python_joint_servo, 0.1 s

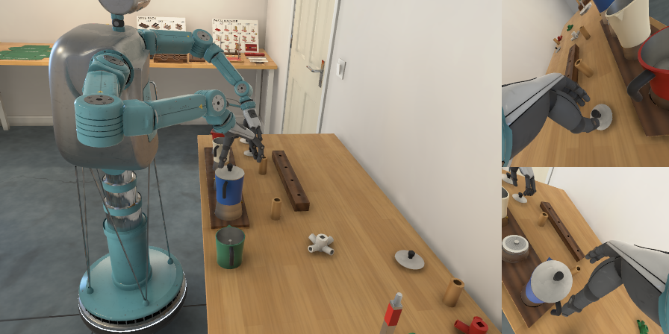R joints 72 88 -71 129 72 -52 25, 415 -330 1019, 0 1 -100, 93 36 0, 96, tips 15 -13 123, 21 105 124, 4 107 125. L joints 94 34 -124 81 129 -23 -49, 524 137 862, 0 -1 -100, -38 92 0, 40, tips 15 -19 124, 21 -74 125, 4 -74 125. Torso joints 339. Base. Camera 281 -1303 1532, 15 87 -48, 99 -14 5
right.servo_j([1.253, 1.540, -1.238, 2.248, 1.252, -0.907, 0.440])
right.gripper.move(0.096)
right.move_thumb(0.015, -0.013, 0.123)
right.move_index(0.021, 0.105, 0.124)
right.move_middle(0.004, 0.107, 0.125)
left.servo_j([1.642, 0.586, -2.170, 1.413, 2.246, -0.407, -0.851])
left.gripper.move(0.040)
left.move_thumb(0.015, -0.019, 0.124)
left.move_index(0.021, -0.074, 0.125)
left.move_middle(0.004, -0.074, 0.125)
torso.move(0.339)
base.move(0.000, 0.000, 0.000)

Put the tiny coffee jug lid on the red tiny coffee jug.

right.servo_j([1.219, 1.654, -1.246, 2.134, 1.504, -0.799, 0.055])
right.move_thumb(0.015, -0.012, 0.123)
right.move_index(0.021, 0.106, 0.124)
right.move_middle(0.005, 0.107, 0.125)
left.servo_j([1.643, 0.585, -2.171, 1.413, 2.246, -0.407, -0.850])
